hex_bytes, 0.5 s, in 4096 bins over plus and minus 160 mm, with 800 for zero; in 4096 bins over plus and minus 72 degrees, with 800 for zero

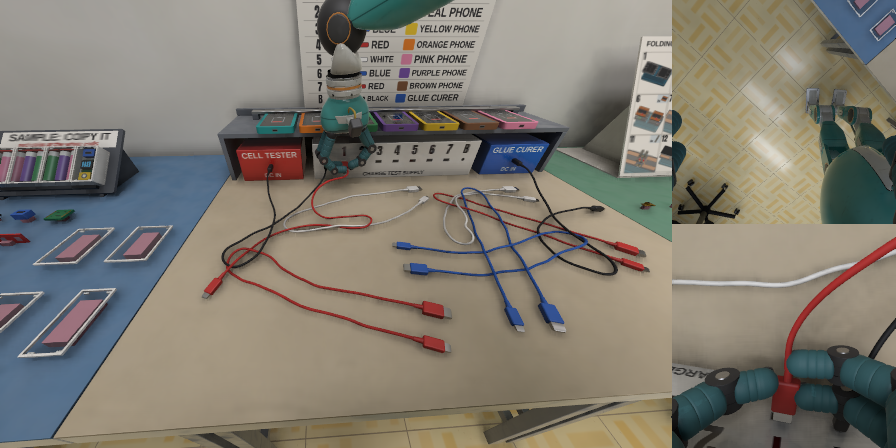R 23 215 453, 6 99 9, -96 8 -25, 6, tips 0 -12 129, 12 10 129, -12 13 130. L -401 -236 -158, 0 100 0, 70 0 72, 126, tips 0 75 145, 12 -74 147, -12 -74 147. Base. Head -46 39. Camera 255, 0 63 78, 100 0 0

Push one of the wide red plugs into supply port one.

97D83777A7FB7FD7D7FFF8007D582E80082582280082881C8008008008008008000008008008008008008008008008008047FE800800800
